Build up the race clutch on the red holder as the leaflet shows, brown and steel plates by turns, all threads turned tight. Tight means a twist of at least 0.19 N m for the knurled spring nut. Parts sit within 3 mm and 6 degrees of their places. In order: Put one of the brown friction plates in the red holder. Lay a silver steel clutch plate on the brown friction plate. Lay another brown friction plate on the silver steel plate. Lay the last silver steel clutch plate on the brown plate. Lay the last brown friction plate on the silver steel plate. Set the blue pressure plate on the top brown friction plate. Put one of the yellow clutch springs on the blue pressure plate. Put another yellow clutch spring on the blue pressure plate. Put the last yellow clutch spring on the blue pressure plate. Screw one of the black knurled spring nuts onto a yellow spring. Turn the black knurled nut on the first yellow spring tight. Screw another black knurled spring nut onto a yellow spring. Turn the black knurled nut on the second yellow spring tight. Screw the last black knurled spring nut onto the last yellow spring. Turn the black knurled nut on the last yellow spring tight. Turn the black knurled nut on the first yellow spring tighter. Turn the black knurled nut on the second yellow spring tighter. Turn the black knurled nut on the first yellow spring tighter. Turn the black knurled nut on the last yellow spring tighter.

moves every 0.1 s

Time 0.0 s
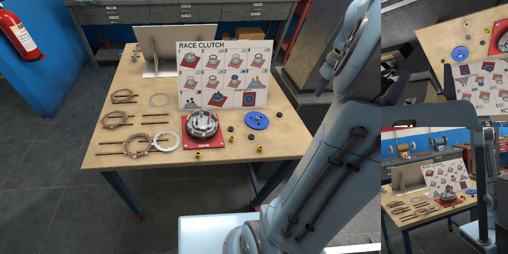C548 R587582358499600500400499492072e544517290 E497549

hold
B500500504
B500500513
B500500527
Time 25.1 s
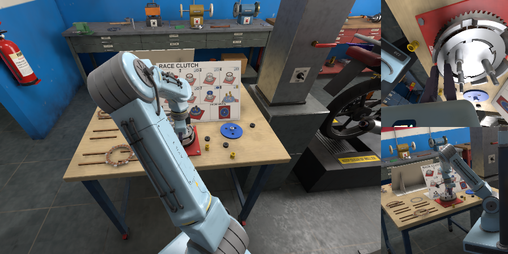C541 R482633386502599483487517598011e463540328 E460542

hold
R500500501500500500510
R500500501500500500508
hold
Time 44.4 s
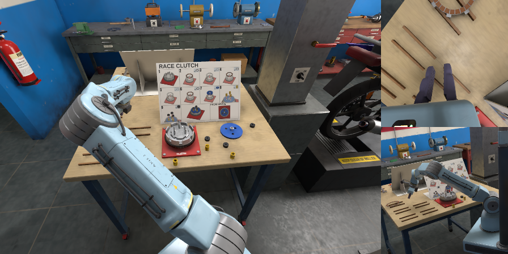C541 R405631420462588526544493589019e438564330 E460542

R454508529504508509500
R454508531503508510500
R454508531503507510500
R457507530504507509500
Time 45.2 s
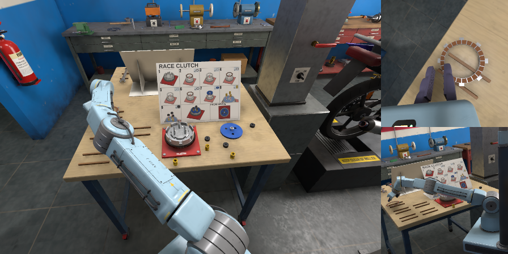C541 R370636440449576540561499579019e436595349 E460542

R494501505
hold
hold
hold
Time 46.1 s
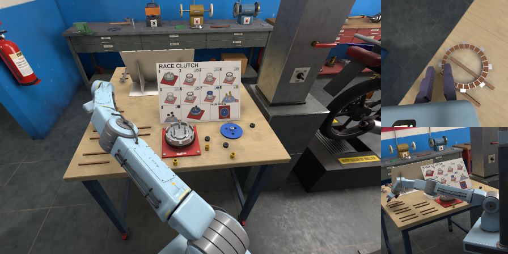C541 R369638441445575537557501582019e438597352 E460542

R503511497499486502500
R503512497499486502500
R503511497500488503500
R502512498500491503500e504508506
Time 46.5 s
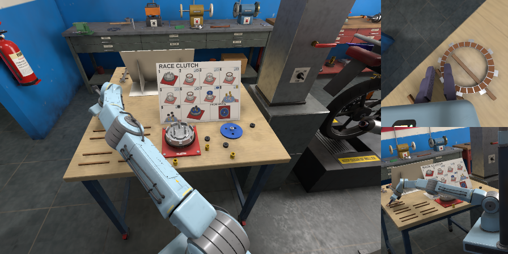C541 R370642440436573525540503592019e441598356 E460542

R502513499500493502500
R501513499
R500509499
R500505499
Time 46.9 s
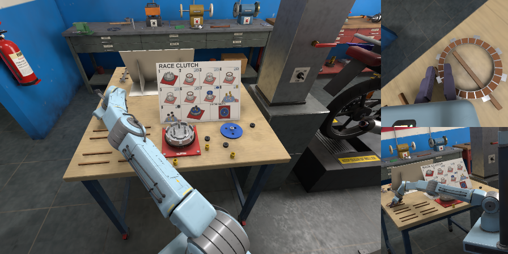C541 R371647440434572521534504594019e442601357 E460542

R500503500
hold
hold
R500503500499500499489
hold
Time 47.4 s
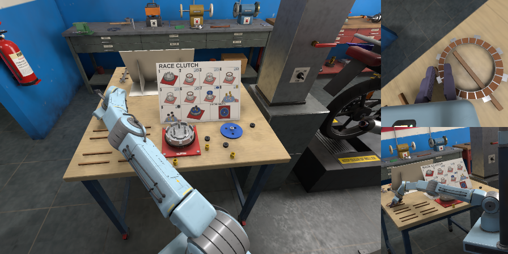C541 R371647439433572520534505594018e442601357 E460542

hold
hold
R501503502501500500496
hold
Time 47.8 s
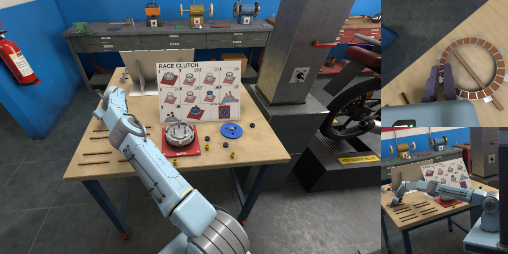C541 R371647439433572520533505594011e442601357 E460542

hold
R500503501500501499504
hold
hold
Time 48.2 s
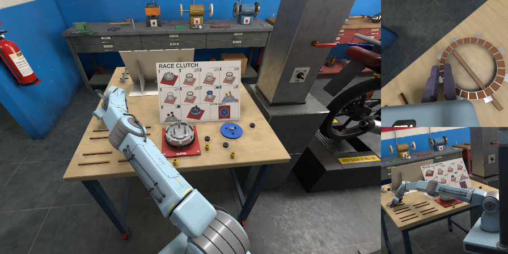C541 R371647440433572521534505594011e442601357 E460542

hold
R504492498
R509482495
R518477490500499500500
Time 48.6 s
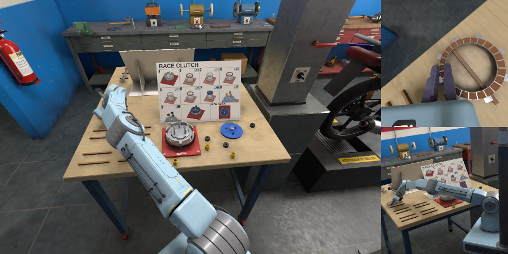C541 R373643439433572521534504594011e441596355 E460542

R527480486499498500500
R534483482
R540484478499498501500e504455479
R544486476499498501500
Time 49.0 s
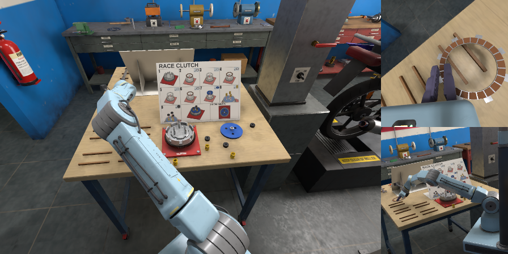C541 R387636431432571519532506595011e442577347 E460542

R545488476499498500500
R545488476498497500500
R545487476498497501500
R546487476499498501500
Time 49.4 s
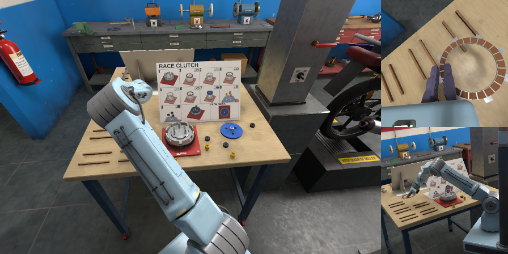C541 R407630421430570515528507596010e450560340 E460542

R546487476499498501500e522469489
R546488476498498501500e523472490
R546488476498498501500e526473491
R546487476499498501500e527474491
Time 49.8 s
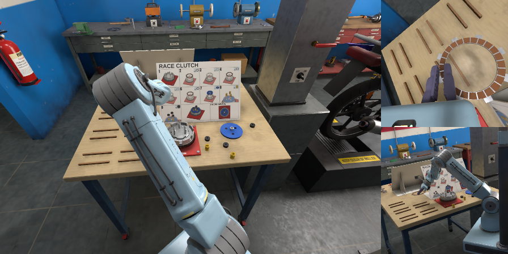C541 R427625411428569512525509596010e460547336 E460542

R546487477499498501500
R546487477499498501500
R546487477499497501500
R546487477
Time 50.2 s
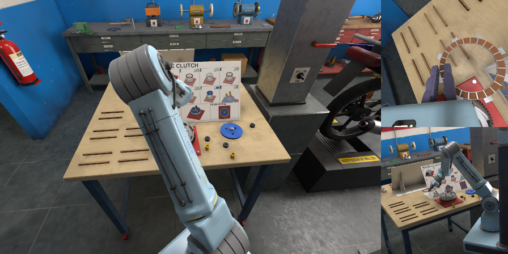C541 R447619401427567509522511597011e473537332 E460542

R546487477499498501500
R545488476499498501500
R546490477499498501500
R542494479499498501500
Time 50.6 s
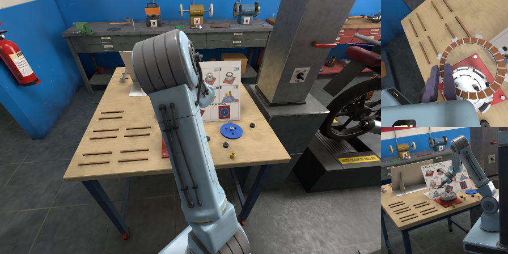C541 R466614391425566507519512597010e486529328 E460542

R536500482499498501500
R526505487
R514508494
R506507498
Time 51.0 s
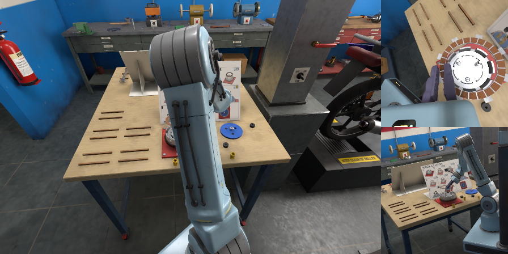C541 R477616386424565505517513598010e492528328 E460542

R502504500
R501501500
hold
hold
hold
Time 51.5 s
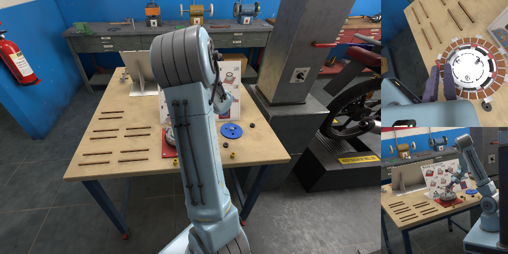C541 R478617386424565505517513598011e492528328 E460542

R500508500500499501500
R500517501500498502500
R500523501500498502500
R500523500
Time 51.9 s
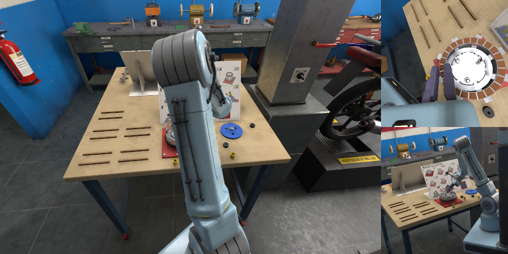C541 R478623386423564503515513598010e491532334 E460542

R500520500
R500516500
R500511499
R500508499
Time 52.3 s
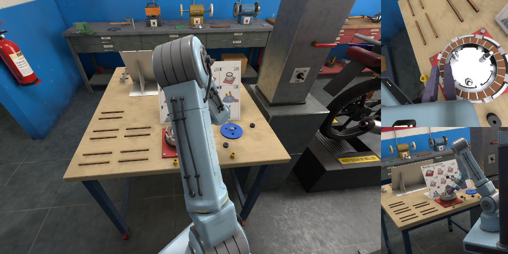C541 R478630386423564503515513598011e490535340 E460542

R500504500
hold
hold
R500500501500500500510
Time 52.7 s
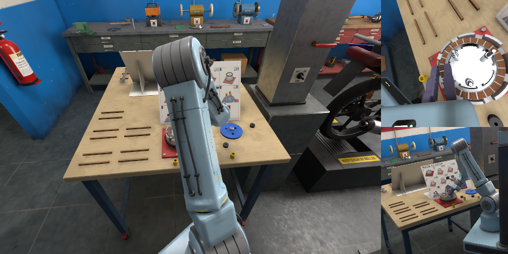C541 R478631386423564503515513598011e490536340 E460542

R500500502500500500508
hold
hold
hold
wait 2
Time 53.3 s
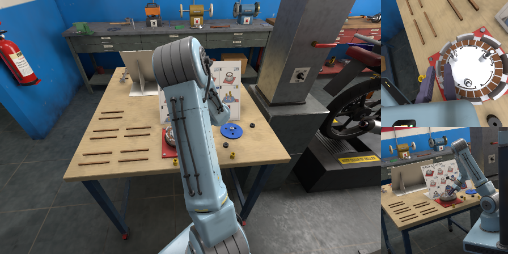C541 R478631386423564503515513598019e490536341 E460542

R502489500e499495492
R506478501500500498511
R519476502501500493500
R533482504500500489500
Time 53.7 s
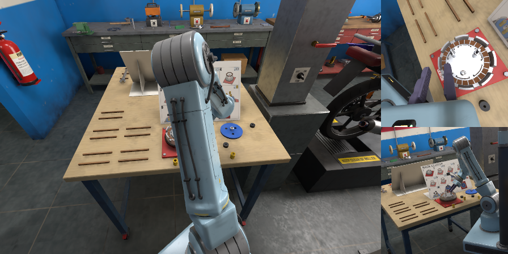C541 R484623387427569504516511598029e491532335 E460542

R544494506500499486500
R549505509500499483500
R550511512500499482500
R550513515499499482500
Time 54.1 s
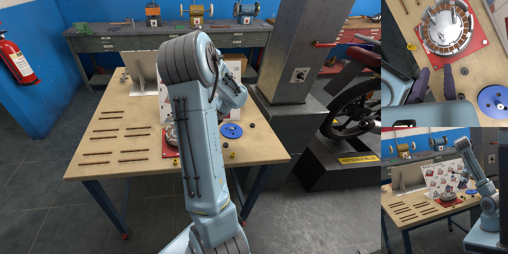C541 R504625392446584503516507598030e494532337 E460542

R549513518499499482500
R547512521499499482500
R545512524500499482500
R544512527500498482500e494524528
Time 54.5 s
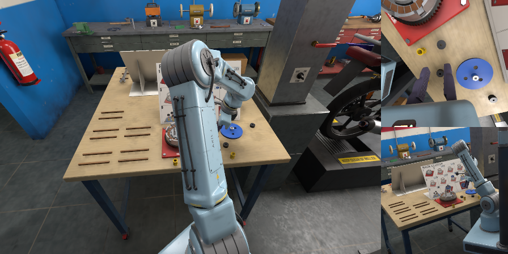C541 R525630402470595502516503599030e494539346 E460542

R543512528499498482500
R539511528499499483500
R534509525500499485500
R526508522500499488500
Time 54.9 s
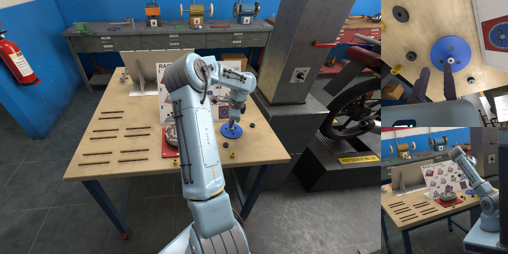C541 R540634413493600500514501599030e492550358 E460542

R518506515500500492500
R512504510500500495500
hold
R501501502500500499500
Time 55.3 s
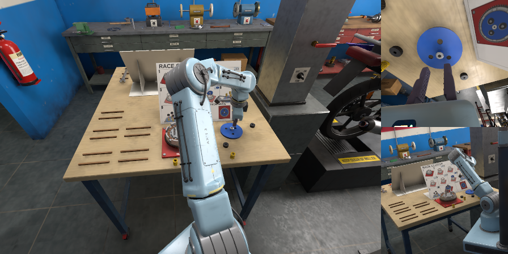C541 R544635417499600500514500599030e493555362 E460542

hold
hold
hold
R499505500500505500500
R498509500500510500500
